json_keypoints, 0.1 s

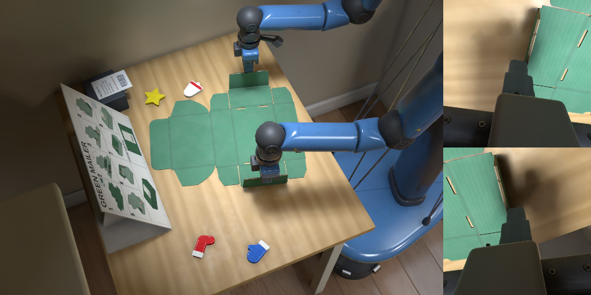R 493 -204 82, 0 0 -100, 0 -100 0, 0. L 494 198 82, 0 1 -100, 0 -100 -1, 0. Base. Camera 656 898 1468, -3 -51 -86, -99 11 -3
{"right": {"points": [492.7, -203.9, 202.2, 492.9, -194.5, 82.2, 492.8, -214.5, 82.3]}, "left": {"points": [494.0, 197.3, 202.2, 494.3, 188.1, 82.1, 494.3, 208.1, 82.3]}, "base": [0.0, 0.0, 0.000]}

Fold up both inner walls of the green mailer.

{"right": {"points": [492.6, -177.0, 197.2, 492.6, -166.8, 77.2, 492.5, -186.8, 77.2]}, "left": {"points": [494.2, 170.6, 197.2, 494.2, 160.7, 77.2, 494.2, 180.7, 77.2]}}
